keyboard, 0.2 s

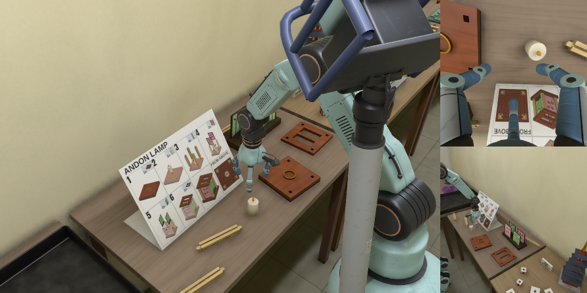R 85 1002 1051, 0 100 0, -93 0 -37, 87, tips 0 -51 147, 44 26 146, -44 26 146. Base. Camera 1104, -1 63 77, 100 2 0

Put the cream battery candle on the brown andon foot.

-
